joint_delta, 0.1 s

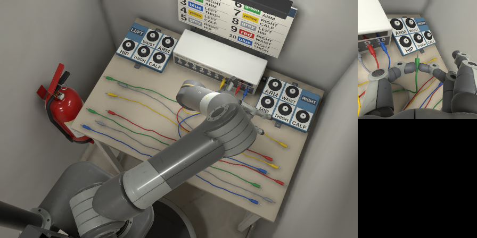R joints 36 64 41 114 77 -82 42, 649 -164 121, 46 -60 -66, -41 -80 43, 4, tips 0 -15 158, 30 94 176, 0 12 161, -30 99 175. Torso joints 946. Base. Camera 61 -271 1470, 29 21 -93, 52 -85 -3

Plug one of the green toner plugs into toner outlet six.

R451520484519449459481496t500516490i500500500m500475483r500500500 B500500500
